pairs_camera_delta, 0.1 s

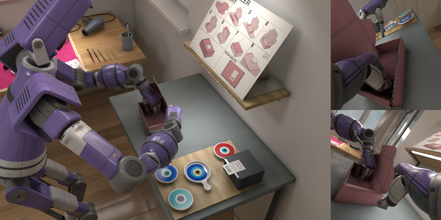R 27 42 1454, 4 27 96, 7 -96 27, 48, tips 15 6 124, 15 94 124, 6 44 75, -10 40 66. L -69 16 1598, 0 75 66, -80 -40 45, 5, tips 15 -32 124, 16 -60 125, 7 -43 75, -10 -40 66. Base. Camera 1891, 0 -75 -66

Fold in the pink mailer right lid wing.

R: position x=+17 y=+19 z=-5 rotation rx=+0.5 ry=-5.6 rz=-5.4 grip=-2 thumb thumb_x=+0 thumb_y=+0 thumb_z=+0 index index_x=+0 index_y=-5 index_z=+1 middle middle_x=+0 middle_y=+0 middle_z=+0 ring ring_x=+0 ring_y=+0 ring_z=+0 | L: position x=-2 y=+7 z=+8 rotation rx=-0.1 ry=+0.0 rz=+0.1 grip=+2 thumb thumb_x=-3 thumb_y=+3 thumb_z=+0 index index_x=+0 index_y=-1 index_z=+1 middle middle_x=+0 middle_y=+0 middle_z=-1 ring ring_x=+0 ring_y=+0 ring_z=+0 | base forward=+0 left=+0 turn_left=+0.0
